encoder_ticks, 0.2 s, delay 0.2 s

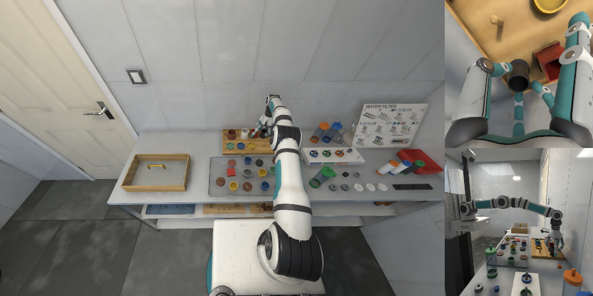R joints 10 74 33 0 72 -20, 799 -129 66, 0 0 -100, 98 17 0, 49, tips 0 -32 147, 105 -34 136, 19 26 146, -19 26 146, -104 -34 137. Torso joints 699. Base. Camera 21 185 820, 64 -1 -77, -1 -100 0
2161,2893,2427,2047,2872,1822,49,0,-32,147,105,-34,136,19,26,146,-19,26,146,-104,-34,137,699,0,0,2048

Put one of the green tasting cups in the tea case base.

2162,2879,2435,2047,2877,1821,56,0,-38,146,113,-37,129,22,31,147,-22,30,146,-112,-37,130,699,0,0,2048
